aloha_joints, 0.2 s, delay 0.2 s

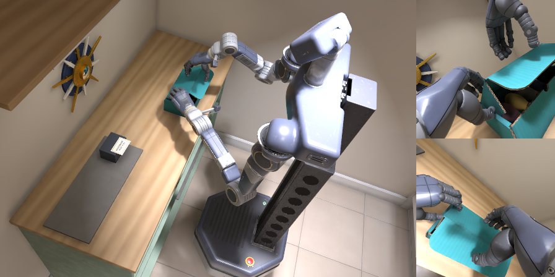R joints 60 47 -63 117 36 -97 26, 463 -246 172, -3 0 -100, 100 0 -3, 70, tips 15 4 124, 21 89 126, 4 89 125, -12 89 122, -27 88 109. L joints -24 11 -14 89 15 -21 0, 499 -150 102, 41 -55 -72, -66 37 -66, 39, tips 14 -21 124, 21 -76 126, 4 -74 125, -12 -69 122, -28 -71 110. Torso joints 582. Base. Camera 192 903 1234, 8 -62 -78, -94 -31 14
[-0.411, 0.195, -0.251, 1.551, 0.264, -0.360, -0.001, 0.41, 0.014, -0.021, 0.124, 0.021, -0.076, 0.126, 0.004, -0.074, 0.125, -0.012, -0.069, 0.122, -0.028, -0.071, 0.110, 1.048, 0.815, -1.094, 2.048, 0.622, -1.687, 0.458, 0.73, 0.015, 0.004, 0.124, 0.021, 0.089, 0.126, 0.004, 0.089, 0.125, -0.012, 0.089, 0.122, -0.027, 0.088, 0.109, 0.582, 0.000, 0.000, 0.000]

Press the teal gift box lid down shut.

[-0.415, 0.200, -0.250, 1.540, 0.259, -0.357, 0.004, 0.40, 0.014, -0.021, 0.124, 0.021, -0.072, 0.126, 0.004, -0.074, 0.125, -0.012, -0.069, 0.122, -0.028, -0.071, 0.110, 1.063, 0.786, -1.116, 2.046, 0.604, -1.674, 0.447, 0.68, 0.015, 0.008, 0.124, 0.021, 0.086, 0.126, 0.004, 0.085, 0.125, -0.012, 0.085, 0.122, -0.028, 0.087, 0.109, 0.582, 0.000, 0.000, 0.000]
